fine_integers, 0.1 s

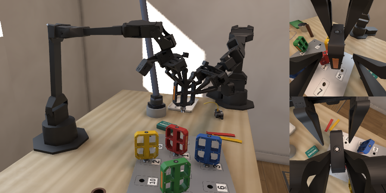R 335 -89 250, 9 44 -89, 99 -16 2, 20. L 338 -49 228, -9 -84 -54, -99 13 -3, 63. Camera 970 -540 466, -85 42 -32, 44 90 0
33526,-8864,25016,-21393,-18195,-5199,1987,33845,-4943,22750,14818,-17157,8495,6339

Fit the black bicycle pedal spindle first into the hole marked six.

35129,-9004,25408,-21403,-18161,-5224,1591,34310,-2043,23726,14810,-17145,8461,6600
